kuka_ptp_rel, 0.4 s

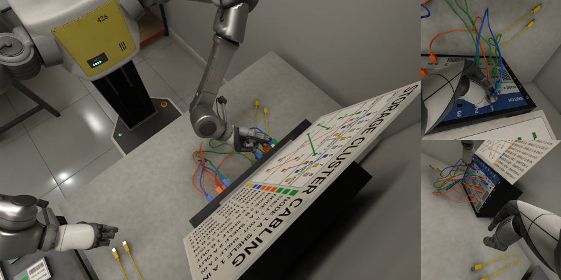R joints 70 89 -82 111 121 -23 -30, 620 -348 193, 13 21 -97, 66 71 25, 8, tips 16 34 134, 17 68 135, 7 47 80, -11 43 71. L joints 109 37 -126 106 59 -75 -35, 735 219 257, 73 69 -2, -2 6 100, 0, tips 17 -40 134, 17 -61 136, 7 -49 68, -12 -47 60. Torso joints 694. Base. Camera 829 -98 941, -29 24 -93, 65 76 -1

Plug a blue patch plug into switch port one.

R: PTP_REL {A1 0.08, A2 0.18, A3 -0.08, A4 0.28, A5 -0.15, A6 0.12, A7 0.16}
R: GRIP(8.1)
L: PTP_REL {A1 0.35, A2 0.47, A3 0.03, A4 1.75, A5 -0.27, A6 -0.74, A7 1.03}
SET_base({forward 0.2, left 0.0, turn_left -0.04})
